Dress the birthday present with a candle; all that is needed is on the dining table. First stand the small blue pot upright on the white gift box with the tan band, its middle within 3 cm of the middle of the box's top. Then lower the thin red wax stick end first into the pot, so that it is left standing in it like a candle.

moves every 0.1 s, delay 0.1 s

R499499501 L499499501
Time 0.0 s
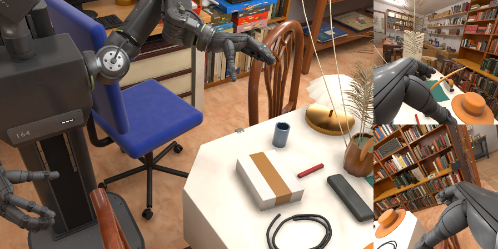C540 R440620346590538518522494403080t513490603i518589604m503590605r489590602l476588586e332641343 L536599421548554431412528461081t513510603i518411604m503411605r489410602l476412586e486583517

L501504505501501499500
L504512511503502499500
L509521519508506496500
L513528526516512492500
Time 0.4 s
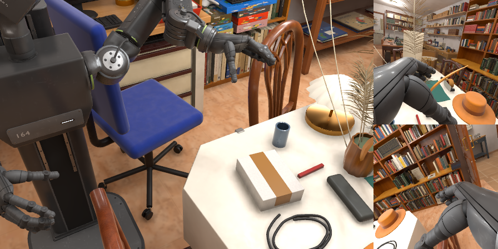C540 R440619346590539518522494403080t513490603i518589604m503590605r489590602l476588586e332641343 L538602423547556432412531465081t513510603i518411604m503411605r489410602l476412586e484585519

L515532529522517489500e475519528
L515534529526520488500e475518525
L514533528527521487500e479518521
R499500500 L514533527528521487500e479508515
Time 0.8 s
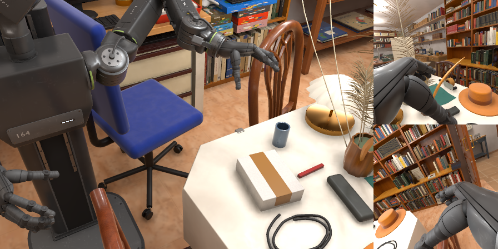C540 R440619347590539518522494403080t513490603i518589604m503590605r489590602l476588586e332641343 L543612432542566438412546490081t513510603i518411604m503411605r489410602l476412586e478590526

L514533526528521487500e481498508
L514533526528521487500e485489501
L514533525528521487500e490485497
L513533525527522487500e496485494
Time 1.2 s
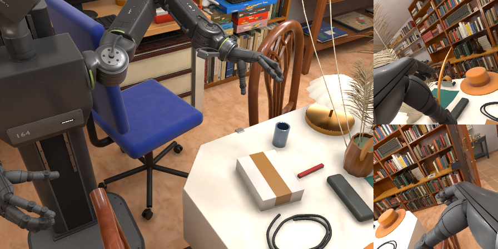C540 R440619346590539518522494403080t513490603i518589604m503590605r489590602l476588586e332641343 L548625442539579453424556532081t513510603i518411604m503411605r489410602l476412586e471590530

L513534524527522487500
L513534524527521487500
L513535524528521487500
L513536523528521487500
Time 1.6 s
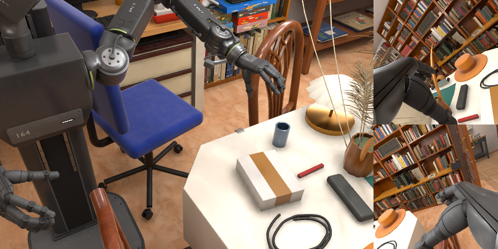C540 R440620346590539518522494403080t513490603i518589604m503590605r489590602l476588586e332641343 L553636449541585467442552562081t513510603i518411604m503411605r489410602l476412586e471587528

L513536522528521487500
L513536521528521487500
L513537521528521487500
L513538520527521487500
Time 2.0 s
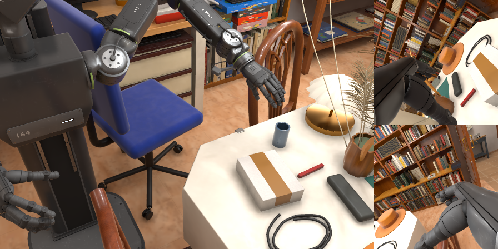C540 R440620346590539518522494403080t513490603i518589604m503590605r489590602l476588586e332641343 L558650458549586486471531591081t513510603i518411604m503411605r489410602l476412586e478586524

L514541519527521487500
L515545518526520487500
L515544515521516490500
L513539510513510494500
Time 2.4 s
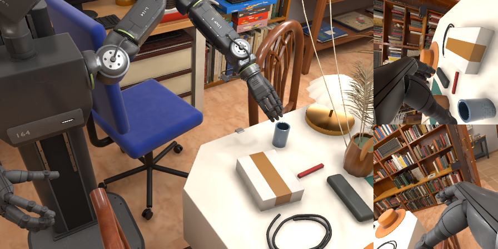C540 R440619346590539518522494403080t513490603i518589604m503590605r489590602l476588586e332641343 L563662463559581497494508600081t513510603i518411604m503411605r489410602l476412586e484589522

L509527506
L504515503
hold
hold
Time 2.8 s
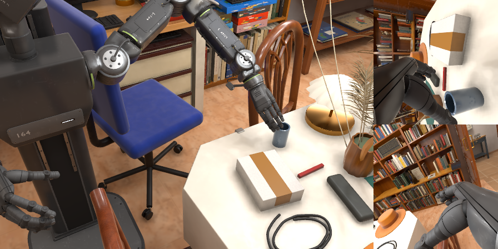C540 R441619347590539518522494403080t513490603i518589604m503590605r489590602l476588586e332641343 L567672465561579500501500600081t513510603i518411604m503411605r489410602l476412586e489595521

hold
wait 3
L498498501
L498497501
hold
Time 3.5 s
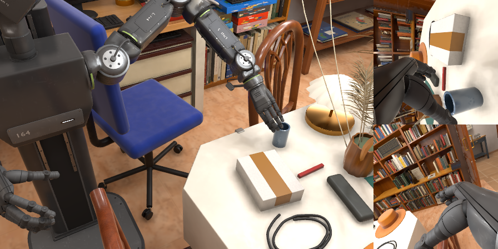C540 R440620346590539518522494403080t513490603i518589604m503590605r489590602l476588586e332641343 L567671466561579500500500600081t513510603i518411604m503411605r489410602l476412586e489595521

hold
hold
L503505502t500497501i500503501m500503500r500503500l500502501
L509513503t500496501i500502501m500501500r500505500l500503502
L518523504t500483504i500509503m500505501
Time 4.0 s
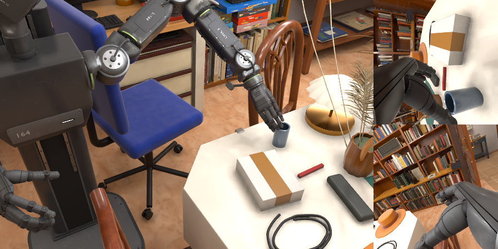C540 R440619346590539518522494403080t513490603i518589604m503590605r489590602l476588586e332641343 L567672466561579500500500600081t513509604i518412605m503412605r490412602l476413586e490596521

L524530505t500497500i500503500m500503500
L522528504t500488502i500505501m500504500r500501500
L517522503t500505499i500496499m500500499
L509512501t500497501i500497499m500501500
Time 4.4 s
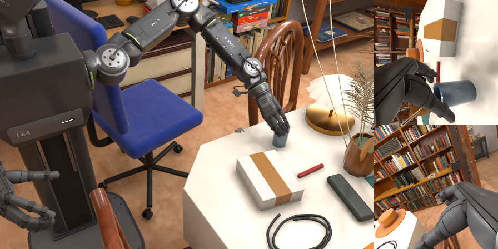C540 R441620347590539518522494403080t513490603i518589604m503590605r489590602l476588586e332641343 L575681467561579500500500600069t513499606i518421607m503416605r490415602l476415587e496605520

Lt500489501i500502500m500504500
Lt500504499i500497499m500501500
Lt500508498i500497499m500499500
hold
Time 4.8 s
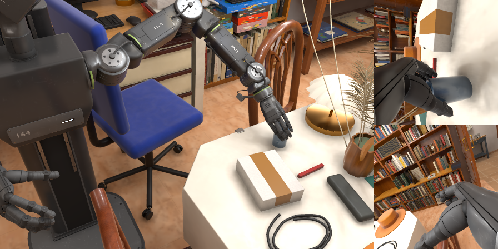C540 R440619346590539518522494403080t513490603i518589604m503590605r489590602l476588586e332641343 L576684467561579500500500600067t513497606i518418606m503418605r490415602l476415588e497607519

hold
Lt500497500i500504500m500505500r500505500l500504502
Lt500496500i500505500m500505500
Lt500496500m500505500r500505500
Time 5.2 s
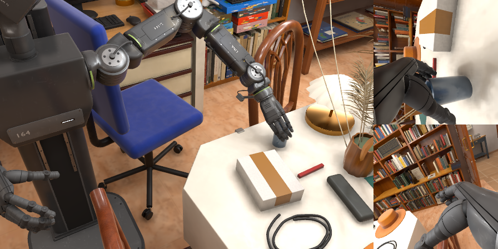C540 R440620346590539518522494403080t513490603i518589604m503590605r489590602l476588586e332641343 L576684467561579500500500600075t512505605i518417606m503417605r490416602l476416588e497607519

Lt500497500i500504500m500505500r500505500l500504502
Lt500497500i500504500m500505500r500505500l500504502
Lt500497500i500504500m500505500r500505500l500504502
Lt500497500i500504500m500505500r500505500l501504501
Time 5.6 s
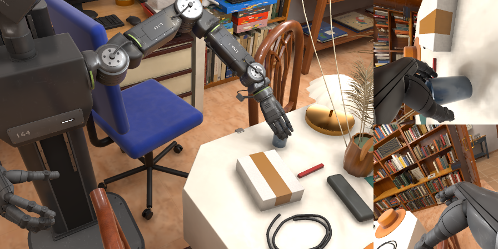C540 R440620346590539518522494403080t513490603i518589604m503590605r489590602l476588586e332641343 L576684467561579500500500600063t513499605i518424606m503424605r490424602l476422591e497607519

Lt500497500i500504500m500505500r500505500l501505501
Lt500497500i500504500m500505500r500505500l500505500
Lt500497500i500504500m500505500r500505500l499502499
Lt500497500i500504500m500505500r500505500
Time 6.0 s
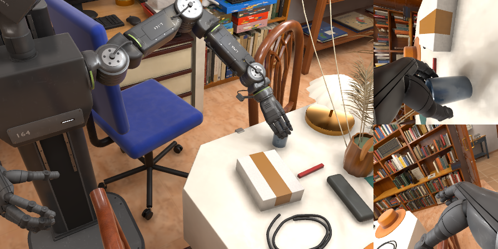C540 R440620346590539518522494403080t513490603i518589604m503590605r489590602l476588586e332641343 L576684467561579500500500600054t513496605i517428606m504430605r490430602l478430593e497607519

Lt500497500i500504500m499500500r500505500
Lt500497500i500505500m500499500r500505500l500502499
Lt500497500i500505500r500505500l500506500
Lt500496500i500499500r500505500l500506500
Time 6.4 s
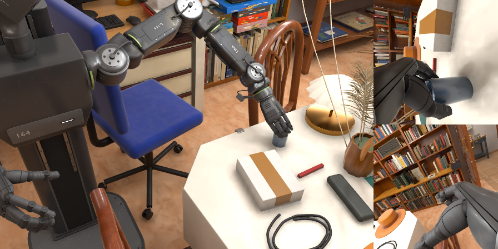C540 R440620346590539518522494403080t513490603i518589604m503590605r489590602l476588586e332641343 L576684467561579500500500600048t513492605i517433606m503431605r490436602l477431591e497607519

Li500498500r500505500l500506500
Lt500496500r500502500l500506500
Lt500499500r500499500l500506500
Lt501486498i500508499m500504499l500497500
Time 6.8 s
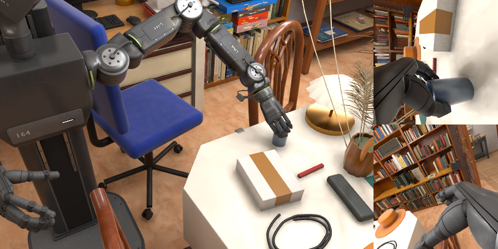C540 R440620346590539518522494403080t513490603i518589604m503590605r489590602l476588586e332641343 L576684467561579500500500600046t513490605i517432606m503431605r489439602l477439591e497607519

Lt502472493i500515497m500508498
Lt503462487i500521496m500511498r500503499
Lt503465487i499520495r500506499
L499495500t502471491i499520496m500510498l500503500
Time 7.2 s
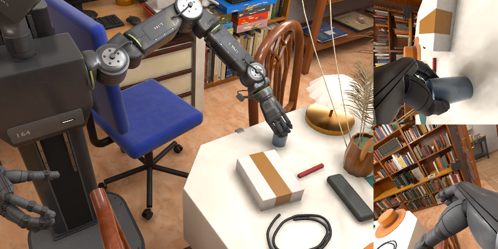C540 R441619347590539518522494403080t513490603i518589604m503590605r489590602l476588586e332641343 L576684467561579500500500600039t513485604i518433605m503433605r489437602l477435591e497607519

L498488499t502475493i499519496m500509498
L496477494t501475493r501505499
L493466486i500518497
L488461474
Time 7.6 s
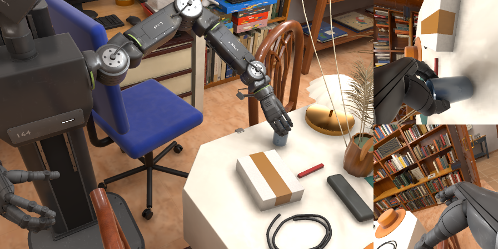C540 R441619347590539518522494403080t513490603i518589604m503590605r489590602l476588586e332641343 L576680466561579500500500600039t514485604i517434605m503434605r489440602l477438591e496602518

L483462463t500470490i500520496m500510498
L480468454t501466488i499522495m500511498r500503500
L478475448t501463486i499524494m501512497
L477481445r500501500
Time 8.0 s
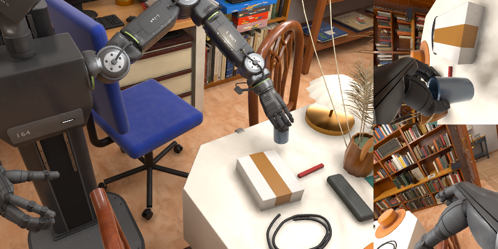C540 R440620346590539518522494403080t513490603i518589604m503590605r489590602l476588586e332641343 L571668454561579500500500600038t513484604i518434605m502435605r490443602l477438591e496590512

L476487444r500497500
L475492444t503464486
L476495444r500501500
L478499451r500504499
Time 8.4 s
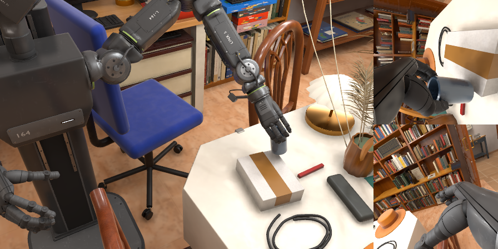C540 R441620346590539518522494403080t513490603i518589604m503590605r489590602l476588586e332641343 L565664438561579501500499600038t512484604i519434605m503434605r490441602l477438591e499583503

L483502461
L488503475
Lt504464486r500501500
L496499496
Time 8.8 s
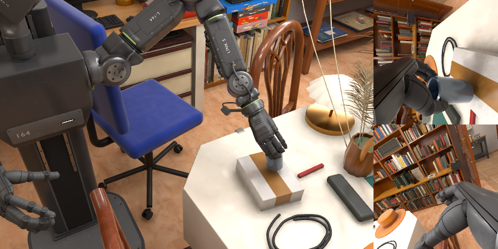C540 R441620346590539518522494403080t513490603i518589604m503590605r489590602l476588586e332641343 L559665422561579500500500600038t512484604i519434605m503434605r489442601l477438591e503580492

hold
hold
hold
L500499500500500503500
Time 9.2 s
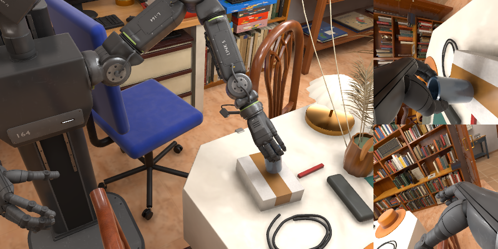C540 R440619346590539518522494403080t513490603i518589604m503590605r489590602l476588586e332641343 L559665422561579500500500600038t512484604i519434605m503434605r489442602l477438591e503581492

L501500500500500507500
L502501500500500513500t505464486
L503502500500500517500
L502504500500500517500
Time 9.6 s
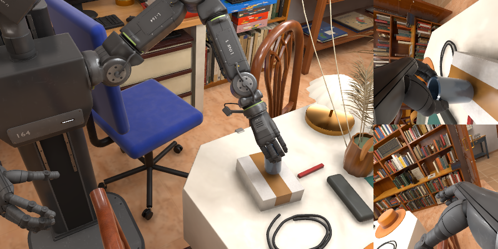C540 R440620346590539518522494403080t513490603i518589604m503590605r489590602l476588586e332641343 L559666422551586500500500600038t513484604i519434605m503434605r489442602l477438591e503579489

L502506499500500513500r500499500
L501507500500500508500
L500508500
Lr500502500
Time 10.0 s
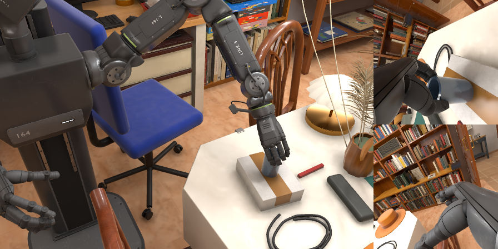C540 R441620346590539518522494403080t513490603i518589604m503590605r489590602l476588586e332641343 L560669421540592500500500600038t513484604i519434605m503434605r489441602l477438591e505580486

hold
L498500501
Lr500499500
hold
hold
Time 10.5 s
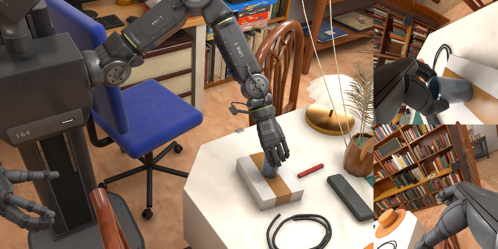C540 R440620346590539518522494403080t513490603i518589604m503590605r489590602l476588586e332641343 L560670421540592500500500600038t513484604i518434605m503434605r489442602l477438591e506581486

L499500500t502481496i499513498m501506499
Lt500501500i500501500m500501500r500501500
Li500499500m500499500r500499500l500499500
Lt500501500i500498500m500498500l500498500
Li500497500m500497500r500497500l500497500
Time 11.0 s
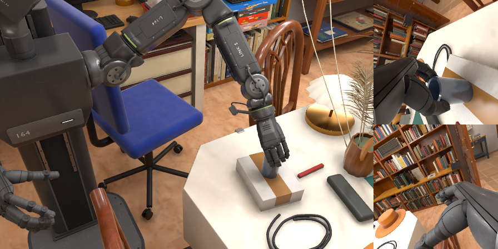C540 R440620346590539518522494403080t513490603i518589604m503590605r489590602l476588586e332641343 L560670421540592500500500600042t513487605i518433605m503434605r489442602l477438592e506581486

Lt500501500i500497500m500497500r500497500l500496500
L499499501t500509499i500492500m500492500r500488500l500489500
Lt500516499i499488500m500487500r500486501l500486499
Li499488500m500487500r500485501l500488498
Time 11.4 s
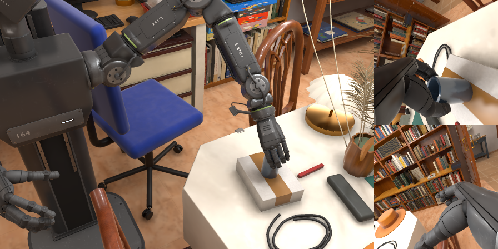C540 R440620346590539518522494403080t513490603i518589604m503590605r489590602l476588586e332641343 L560670421540592500500500600058t512495604i518424606m503425605r489431602l476426592e506581486

Lt500508500i499493500m500493500r500488500
Li500499500m500499500l500496498
Li500502500
L498496500
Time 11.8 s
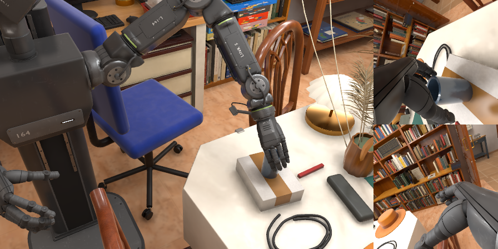C540 R440619346590539518522494403080t513490603i518589604m503590605r489590602l476588586e332641343 L560670422540592500500500600072t512503604i518418606m503419605r489420603l477422591e506581486

L497490500
L496480500
L494470501
L494466501
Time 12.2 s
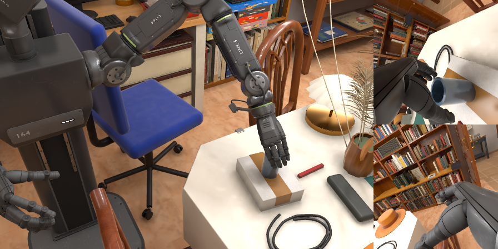C540 R441620346590539518522494403080t513490603i518589604m503590605r489590602l476588586e332641343 L559665421540592500500500600071t512503604i518419606m503419605r489419602l477421590e503577485

L494470501
L496479501
L497488500
hold
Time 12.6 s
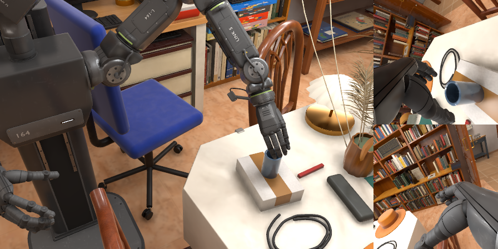C540 R440620346590538518522494403080t513490603i518589604m503590605r489590602l476588586e332641343 L558657422540592500500500600071t512503604i518419606m503419605r489419602l477421590e499572485

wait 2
L499499501
Li499499500m500505499r500501500
Lt500503500i498496499m501523493r500515498l500502501
Lt500506500i496493499m501539475r501537485l503527500
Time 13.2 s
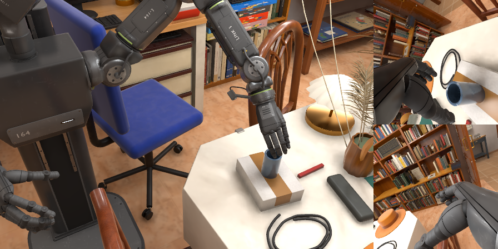C540 R440620346590539518522494403080t513490603i518589604m503590605r489590602l476588586e332641343 L558657422540592500500500600069t512503604i517418605m503427604r489423602l477421590e498571485

Lt500507499i496493498m502537462r502544465l506545483
Lr502530459l505541463
Lm501506481r502512471l503519461
Lr501502488
